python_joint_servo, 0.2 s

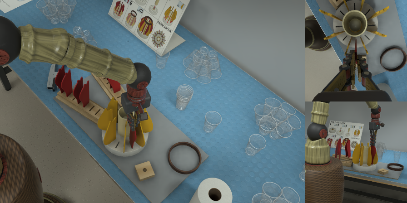R joints 5 10 29 91 0 50 -91, 587 -48 1076, -1 -1 -100, 100 -7 -1, 3. Torso joints 291. Base. Camera 293 -598 2096, 32 49 -81, 90 -44 9
arm.servo_j([0.085, 0.171, 0.513, 1.586, -0.007, 0.873, -1.581])
arm.gripper.move(0.003)
torso.move(0.291)
base.move(0.000, 0.000, 0.000)

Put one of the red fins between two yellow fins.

arm.servo_j([0.085, 0.176, 0.516, 1.584, -0.007, 0.868, -1.580])
arm.gripper.move(0.000)
